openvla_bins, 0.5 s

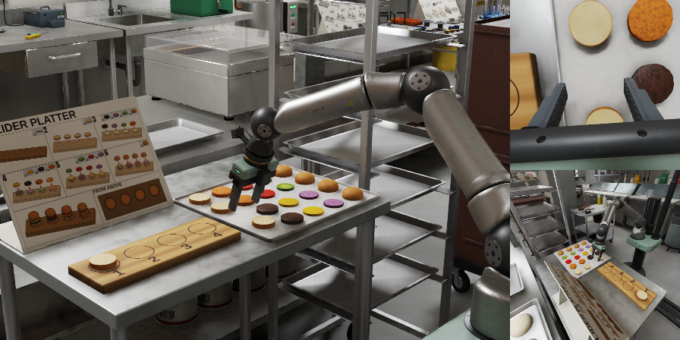R -25 76 1861, -24 81 54, 72 -23 66, 66. Camera 725, 0 -95 -32

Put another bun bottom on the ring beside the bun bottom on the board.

139 131 121 128 121 126 153
